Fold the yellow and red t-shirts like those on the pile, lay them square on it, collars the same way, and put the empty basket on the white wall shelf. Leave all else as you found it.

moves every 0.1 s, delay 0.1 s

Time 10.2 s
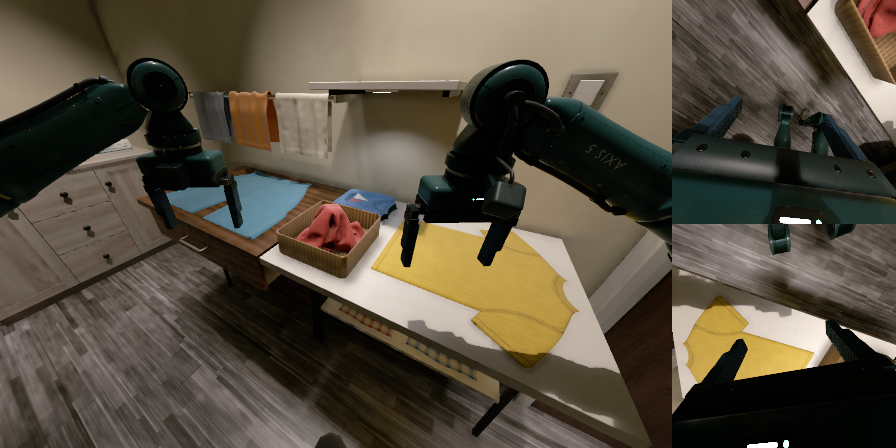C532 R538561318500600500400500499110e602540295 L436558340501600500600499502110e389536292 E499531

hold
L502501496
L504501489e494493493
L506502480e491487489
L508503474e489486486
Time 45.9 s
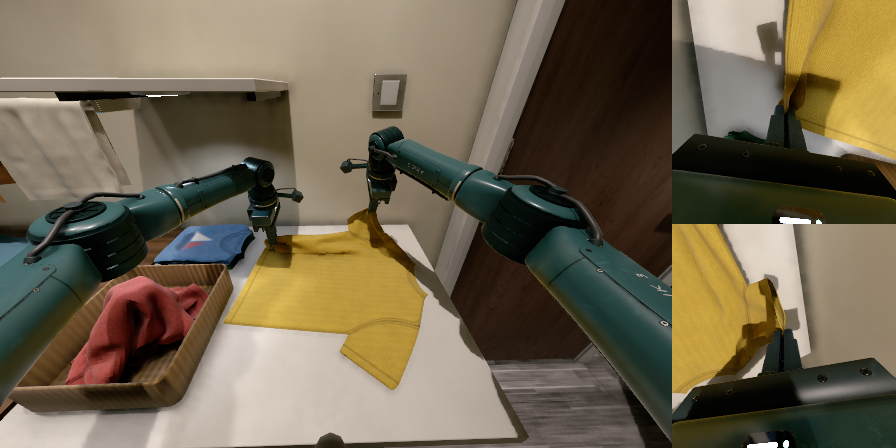C532 R524580399500593537499463593003e558541313 L451599386500599514501514401003e421545309 E499531

hold
hold
hold
hold
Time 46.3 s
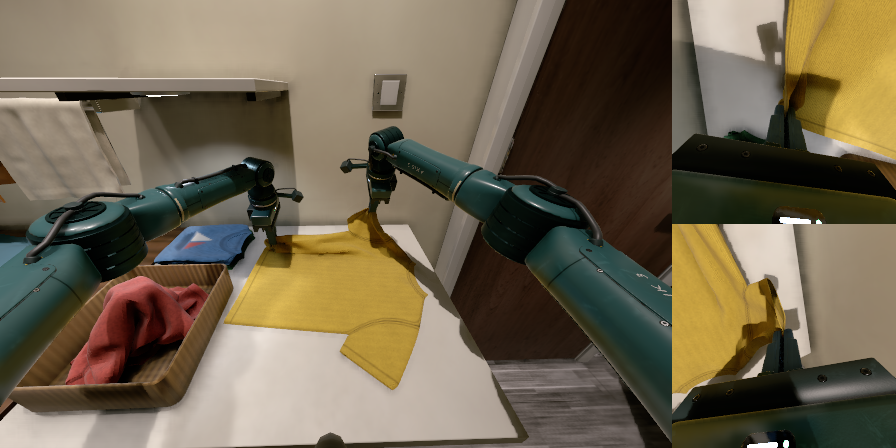C532 R524580399500593537499463593003e558541313 L451599386500599514501514401003e421545309 E499531

R500499499 L500499500501500500500
R500497497 L500494500503500500500e492492497
R499495494499500500500 L499487499505500500500
R498493490 L499481497508500500500
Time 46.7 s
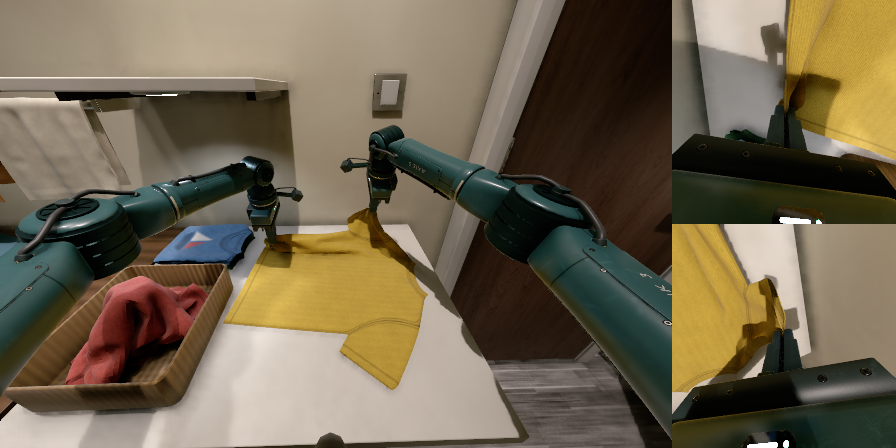C532 R525579398500593537499463593003e559541312 L450597386500599516501516401003e420544309 E499531

R499491488498500500500 L499479496510500500500
R499491487 L499478495510500500500
R499491487498500500500 L500479494510500500500
R499492488 L500481492511500500500
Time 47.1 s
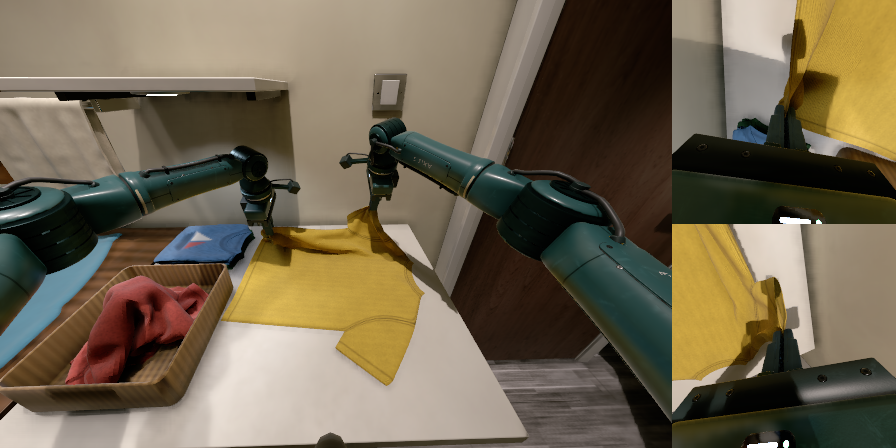C532 R524576393500594535499465594003e563540312 L450589384500596530501530404003e410539305 E499531

R499492489 L500482491511500500500
R499492489 L500484491510500500500
R499493490 L500486491510500500500
R499494492 L500490492508500500500
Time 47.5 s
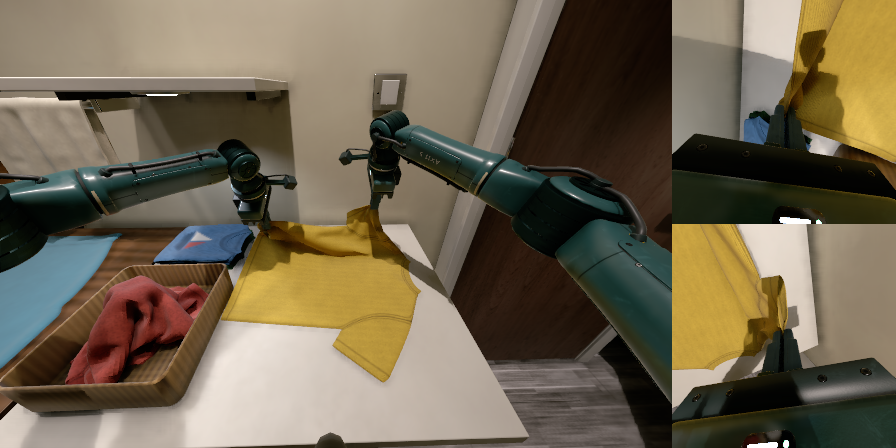C532 R523572389500594534499466594003e567538311 L450581380500590544501544410003e401535300 E499531

R499496495 L500493494505500500500
R500498497 L500496497503500500500
hold
R500500500 L500500500
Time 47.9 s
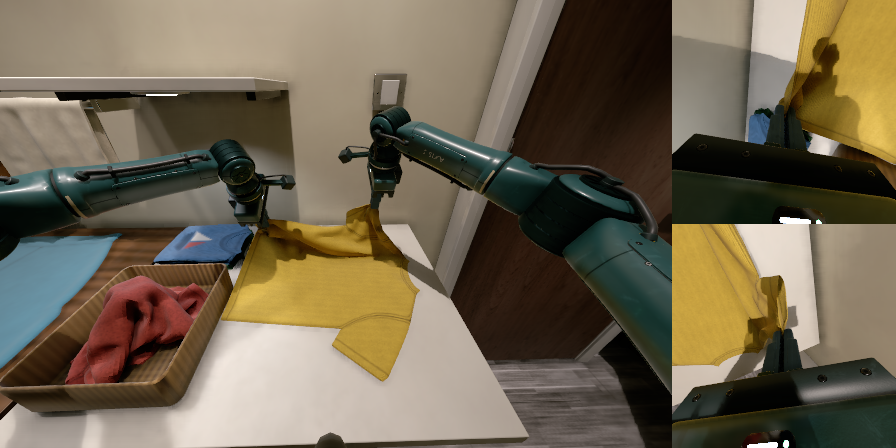C532 R523571387500594534499466594003e569538311 L450579378500586550501550414003e397534298 E499531

hold
hold
hold
R499502496501500500500 L500503503499500500500
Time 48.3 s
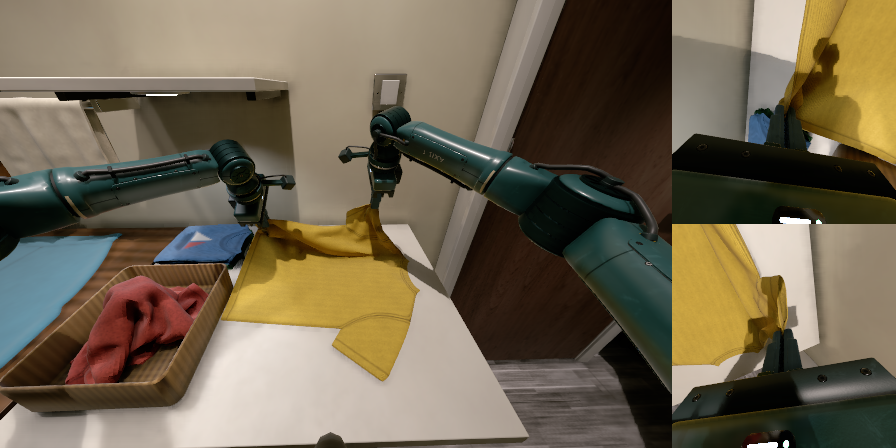C532 R523571387500594534499466594003e569537311 L450579378500586550501550414003e397534298 E499531

R499505491503500500500 L500507506498500500500
R500509486504501500500 L500510509498500500500
R499510482504502501500 L501511511498500500500
R499511481504502501500 L501511511497500500500
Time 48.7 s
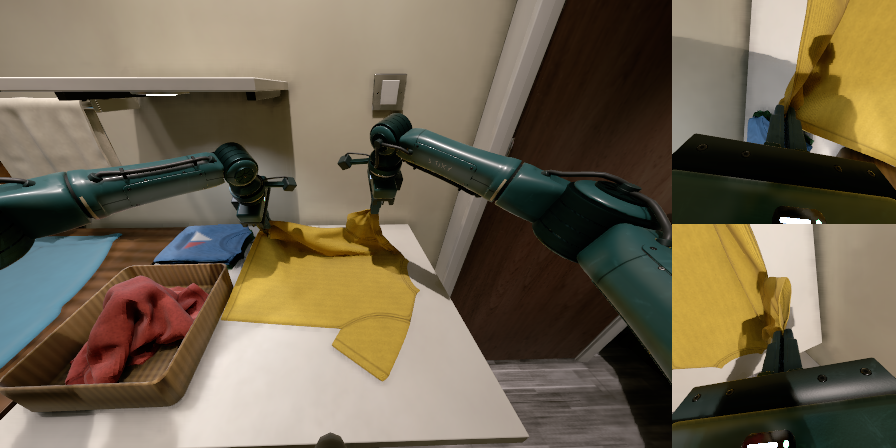C532 R523573382500592538500462592003e573539310 L450582380500588548501548412003e399535299 E499531

R499512482504501500500 L501511510497500500500
R499512483504501500500 L501510509498500500500e509501505
R498512483504501500500 L501511507498500500500
R499513483504501500500 L500510506
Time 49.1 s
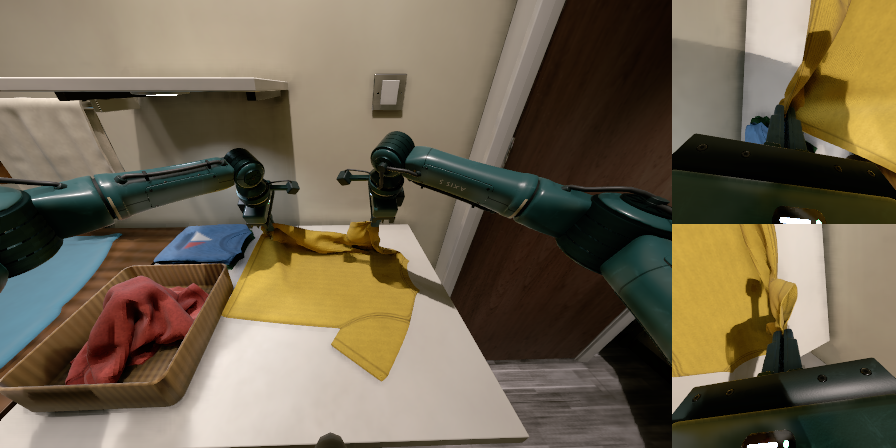C532 R522578375501590544502456590003e581542308 L451587385499590544501544410003e403537302 E499531

R499514483504501500500 L500510506499500500500
R499514484504501500500 L500509507499500500500
R499514484504501500500 L501508506
R499514485504501500500 L501509505499500500500
